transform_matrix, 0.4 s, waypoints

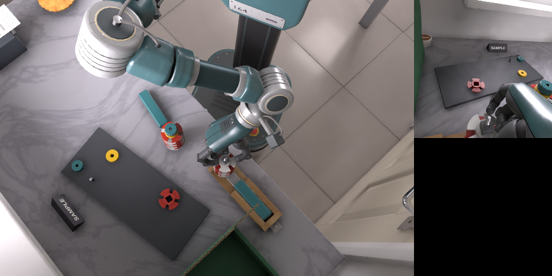R 436 85 91, 34 23 -91, 54 -84 -1, 29, tips 16 17 107, 16 78 108, 6 45 63, -10 43 56, -22 41 51. Camera 609 119 981, -23 -11 -97, -40 92 -1
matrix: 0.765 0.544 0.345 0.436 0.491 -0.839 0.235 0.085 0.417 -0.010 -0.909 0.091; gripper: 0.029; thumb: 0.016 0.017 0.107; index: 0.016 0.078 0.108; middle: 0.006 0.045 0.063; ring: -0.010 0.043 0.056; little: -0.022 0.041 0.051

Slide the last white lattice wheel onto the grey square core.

matrix: 0.765 0.544 0.344 0.436 0.491 -0.839 0.235 0.085 0.416 -0.012 -0.909 0.092; gripper: 0.031; thumb: 0.015 0.016 0.107; index: 0.016 0.080 0.110; little: -0.021 0.041 0.052
